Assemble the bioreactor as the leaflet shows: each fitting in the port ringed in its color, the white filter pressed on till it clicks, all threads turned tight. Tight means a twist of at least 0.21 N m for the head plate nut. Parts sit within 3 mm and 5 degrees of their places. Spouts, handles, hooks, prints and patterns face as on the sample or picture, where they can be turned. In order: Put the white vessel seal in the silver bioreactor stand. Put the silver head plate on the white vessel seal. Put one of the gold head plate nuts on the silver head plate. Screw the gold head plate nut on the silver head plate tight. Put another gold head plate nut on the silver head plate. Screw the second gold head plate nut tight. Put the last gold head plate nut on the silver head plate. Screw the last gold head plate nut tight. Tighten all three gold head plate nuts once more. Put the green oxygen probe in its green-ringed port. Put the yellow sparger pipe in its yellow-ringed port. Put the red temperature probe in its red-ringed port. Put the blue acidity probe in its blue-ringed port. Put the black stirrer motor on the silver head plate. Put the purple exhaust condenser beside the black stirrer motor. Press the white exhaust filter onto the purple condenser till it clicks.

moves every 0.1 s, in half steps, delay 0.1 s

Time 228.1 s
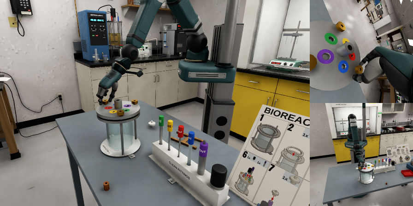C521 R445570440474596513446497416021t515522624i514572626m507544574e512447490

Rt500504500i500491500
Rt500504500i500496500
R500500502t500504500
Rt500505500i500497499
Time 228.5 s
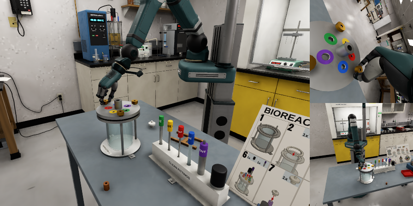C521 R445570440474596513446497416013t515527625i515566627m507544574e512447490

Rt500505499i502487497
R498500502t501517495i504474491m500500498
Rt502528489i507463484m500500497
Rt503532486i508462481m500500497
Rm500500497
R502500502t501531487m500500497
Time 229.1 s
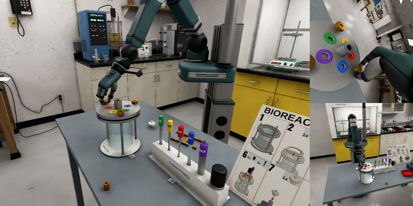C521 R445570440474596513445497416010t517529624i515563627m507544571e511447490

Rm500500497
Rm500500497
hold
Rm500500497
hold
R502500502500502498500m500500497
R500500502497508494500
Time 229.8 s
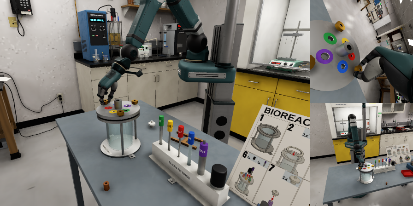C521 R445570440474596513445496416010t517529624i515563626m507544565e511447490

R498500502493514491500
R498498502490518487500m500501499
R499498504490520487500
R497498504491518489500
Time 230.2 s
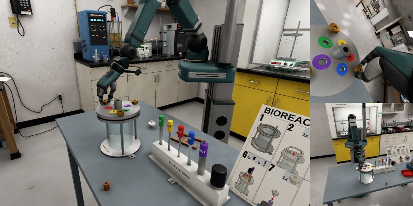C521 R445570440483598510436497423010t515529624i515563626m507545563e511447490

R499498504493512493500
hold
R499500504
hold
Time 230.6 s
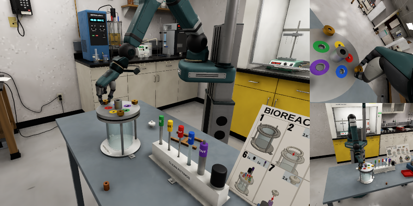C521 R445570440487599507431496428010t514528624i515563626m507545563e511447491

hold
R499498504498506496500
R499498506493512493500t505532487i507464483
R497498506491518491500
R497498506489520489500
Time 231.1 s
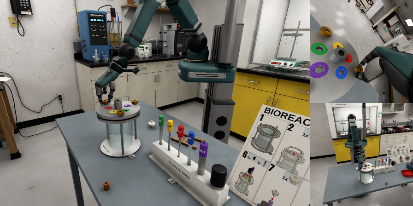C521 R445570440491599504426496432010t513529624i515563626m507545563e511448491

R499500506489518491500
R499500506491514493500t507532487
R499498506495510495500
hold
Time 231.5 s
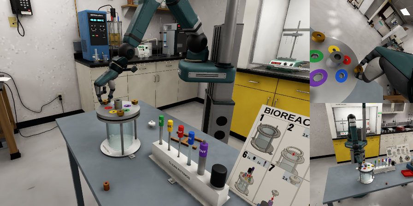C521 R445570440497600498419496442010t512529624i516562626m507545563e510448491

Rt509532487
R501500504
hold
Rt510532487
hold
R501498504498506498500
R499500504493512495500
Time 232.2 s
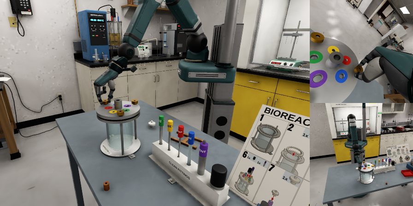C521 R445570440497600497418496443010t512529624i516562626m507545563e510448491

R499500506489518493500
R499500506487520492500t511532487i506465483
R499500506489518493500
R499500506491516495500
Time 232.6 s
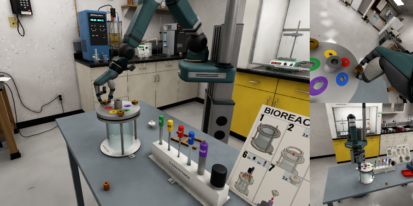C521 R445570440502599489411496455010t512529624i516562626m507545563e510448492

R499500506494510497500t512532486
hold
hold
R501500506496506497500t513532486
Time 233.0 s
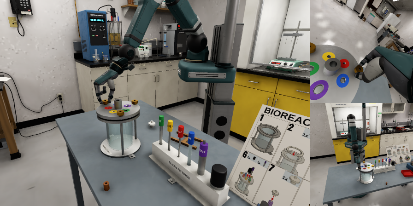C521 R445570440502599486409496459010t512529624i516562626m507545563e510448492

R499500506491512495500
R499500508487518496500
R501500508485520494500
R501500506485520494500
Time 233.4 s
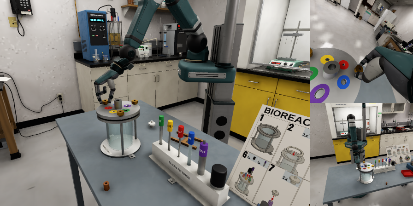C521 R445570440503598478405496468010t513529624i516563627m507545563e510448492

R499500506487516496500
Rt513532486
hold
hold
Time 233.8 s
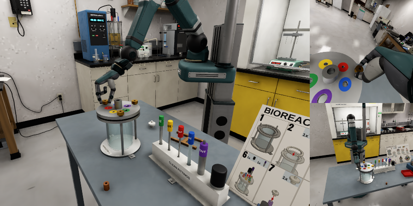C521 R444570441504596472403497476010t514529624i516563627m507545563e509448492

Rt507517495i502481494
R501500504t499500500i500499500
Rt499498500i500502500
Rt500496500i500503500
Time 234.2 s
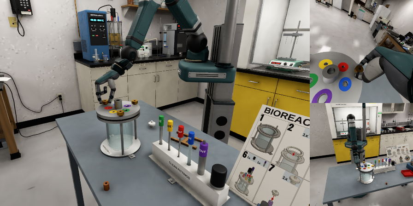C521 R445570441504596472403496476012t513528624i516565627m507545563e509448492

R499500504t501490500i500510499m500500502
Rt502491500i500510498m500499507
R498498502t501497500i499506498m499498508
Rt501501500i499500499m499499507
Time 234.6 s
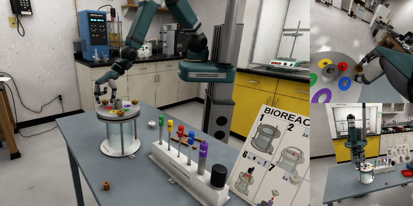C521 R445570441504596472403497476025t514519624i516574625m507544569e509448493

Rm499500505
Ri500498500
Rm500500502
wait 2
R502500500
R502496500
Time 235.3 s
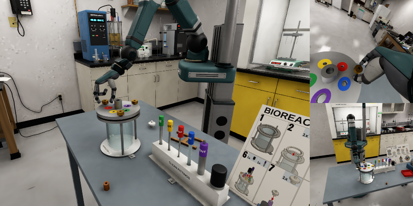C521 R444570441504596472403497476022t515521624i515573625m506543574e509448493

R500480500
R502464500502498500500
R514460500506490503500
R528462498511480509500
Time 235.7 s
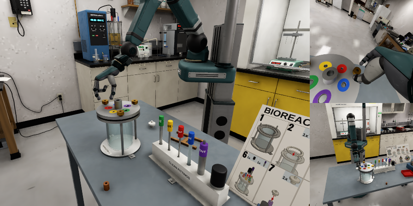C521 R445565441504596473403497475022t515521624i515573625m506543574e512445494

R534472498513474510500
R536484497515474510500
R538490497515472510500
R538492497516472512500
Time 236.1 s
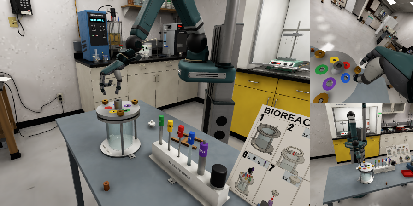C521 R452560441500599484410493456022t515521624i515573625m506543574e518440497

R538492497516472512500
R538494497515472510500
R538494497513474510500
R538494497514472512500
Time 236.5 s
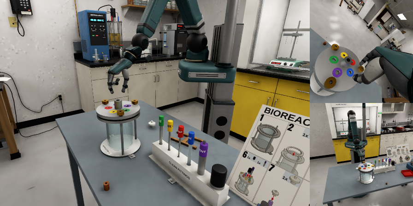C521 R460558442493600495422491437022t515521624i515573625m506543574e523437498

R538492497514472512500
R538494499513472510500
R538498497514472512500
R538502497514472512500
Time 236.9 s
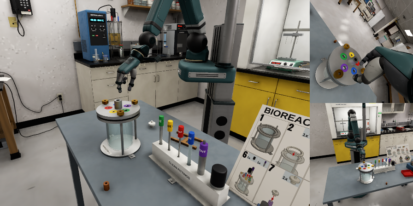C521 R469557442482598504441492420022t515521624i515573625m506543574e529434499

R538510497514472512500
R538520499511474511500
R532540500509478509500
R522552497507484507500
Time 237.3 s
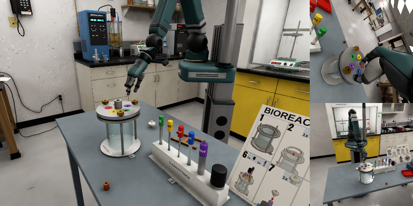C521 R476560442474596508456495410022t515521624i515573625m506543574e531434498

R512550498504492503500
R504538499
R502520500500500500500
hold
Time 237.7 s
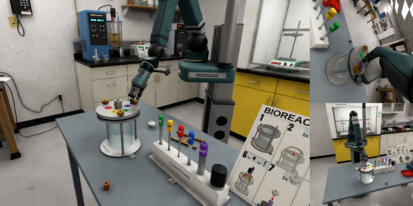C521 R477570442471595509461497408022t515521624i515573625m506543574e526439492

hold
R500500500
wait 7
Rt501503500i500496500
hold
Rt500503500i500496500
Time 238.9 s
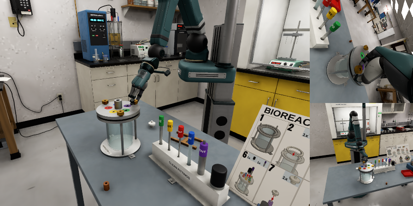C521 R478570442471595509461497408020t515522624i515571625m506543574e525439491

Rt500503500i500496500
Ri500496500
Rt500503500i500496500
Rt500503500i500496500
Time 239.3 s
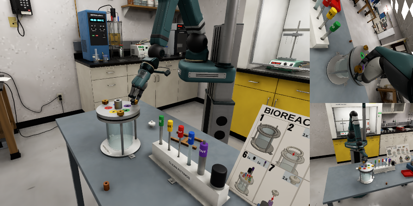C521 R478570442471595509461497408014t515526624i515566625m506543574e525439491

Ri500501500
R498500502t500499501i500499500
Rt501510498i502487497m500500499
R500500500t502523492i503475491m500500497
Rt503531487i505468485
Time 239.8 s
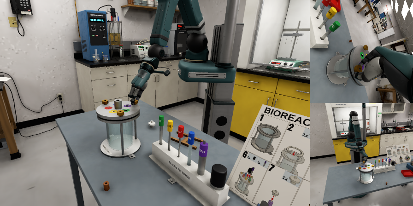C521 R477570442471595509461497408011t515528624i516565625m506543573e525439491

Rm500500497
Rt504531488i506468486m500500497
Rm500500497
Rt504528489i504471487m500500497
Rt503521493i503478492m500500497
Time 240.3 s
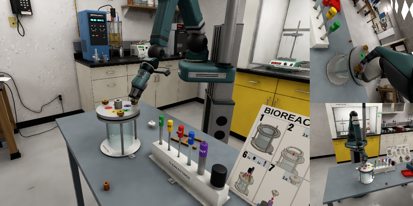C521 R477570441471595509461496408009t514529624i516563625m506543569e525439491

Rt503516496i502484495m500500497
Rt503519494i502480493m500500497
R500500502500502498500t504524491i504475490m500500497
R498500502497508494500t503521493i503478492m500501498
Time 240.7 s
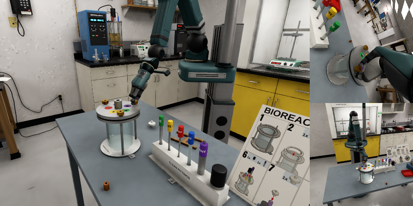C521 R477570442471595509461497408010t515529624i516564625m506543564e525439491

R498500500495514491500t504524492i504475490
R496498502494518487500t505527490i505472488m500501499
R496498502492522485500t506530488i506470486
R496500502490522485500t507532487i506468485
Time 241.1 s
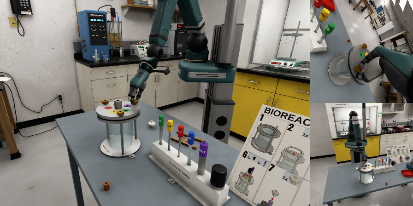C521 R477570441481598507449496414010t512529624i515563625m506545563e525439491

R495498505492520487500i506469486
R495498505493518489500t510532487
R495500505495512493500
hold
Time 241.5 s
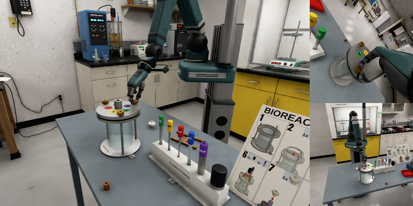C521 R477570441489599503439496421010t510528624i516563625m506545563e524439492

hold
R497500506500502500500t512533486i505470486
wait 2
R497500504498506496500t513532487
R497500504495512493500
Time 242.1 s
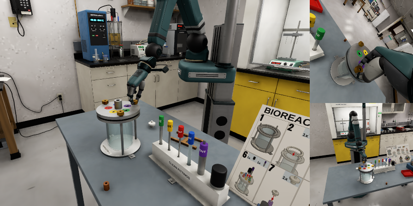C521 R477570441490599503438496422010t510529624i517563625m506545563e524439492

R495500507493518491500
R495500507491522489500t514532486
R495500507488524487500
R495500507489522489500t517533486
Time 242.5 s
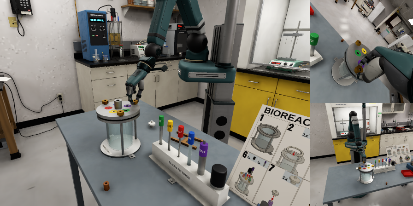C521 R477570441498600497428496431010t509529623i517563625m506545563e524439492

R495500507491520491500
R495500507491516493500
hold
Rt519533486
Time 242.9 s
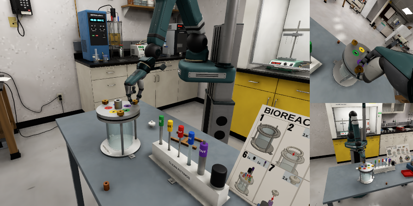C521 R477570441503599490420496440010t508529623i517563625m506545563e523439492

hold
hold
R497500506496508497500t520533485
R497500506493514493500
R495500509489520491500t521533485
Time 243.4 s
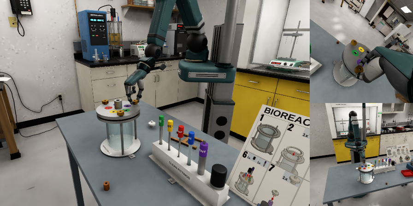C521 R477570441504599488418497443010t508529623i517563625m506545563e523439493

R495500509487522492500
R495500509485524492500
R495502511485524492500
R496502519487520494500t491519492i505471485
